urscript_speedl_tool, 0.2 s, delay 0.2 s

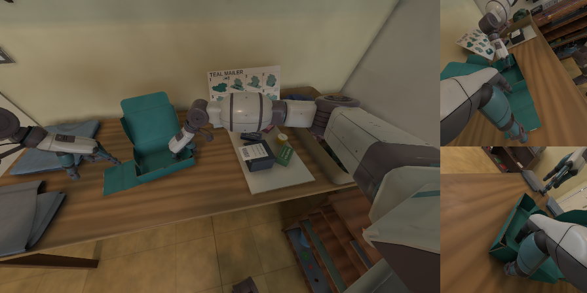R -169 565 436, 2 98 21, -91 11 -39, 31, tips 21 20 154, 22 88 154, 9 55 91. L -452 460 292, -3 100 -9, -86 -7 -50, 76, tips 21 8 153, 21 -123 155, 8 -54 93. Base. Camera 591, 0 76 66, 100 0 0

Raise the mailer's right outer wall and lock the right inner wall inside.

speedl(in_tool([0.000, 0.000, 0.000, 0.00, 0.00, 0.00]), a=5) # right
rq_move(195) # right
set_thumb([0.000, 0.000, 0.000]) # right
set_index([0.000, 0.000, 0.000]) # right
set_middle([0.000, 0.000, 0.000]) # right
speedl(in_tool([0.012, -0.035, 0.007, 0.42, 0.37, -0.39]), a=5) # left
rq_move(93) # left
set_thumb([0.000, 0.000, 0.000]) # left
set_index([0.000, 0.000, 0.000]) # left
set_middle([0.000, 0.000, 0.000]) # left
set_base([0.000, 0.000, 0.00])
